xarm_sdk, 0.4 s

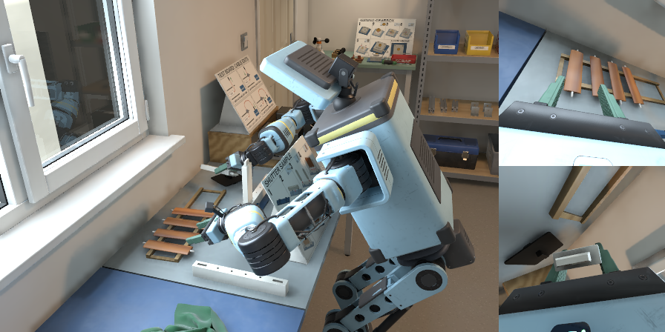R 628 -178 93, 84 -10 -54, 38 81 44, 50. L 538 265 92, 87 -11 -48, -3 -99 17, 63. Base. Camera -80 1416 914, 32 -85 -42, -94 -34 -3
right.set_servo_cartesian([628.2, -177.6, 93.4, 140.4, 45.9, 124.1])
right.set_gripper_position(383)
left.set_servo_cartesian([537.5, 264.9, 92.0, 160.7, -59.8, 14.8])
left.set_gripper_position(490)
base.move(0.0, 0.0, 0.0)

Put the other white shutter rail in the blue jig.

right.set_servo_cartesian([606.8, -205.2, 120.9, 132.3, 25.1, 97.2])
right.set_gripper_position(296)
left.set_servo_cartesian([537.4, 264.9, 92.1, 160.7, -59.8, 14.8])
base.move(-0.2, 0.1, 0.0)
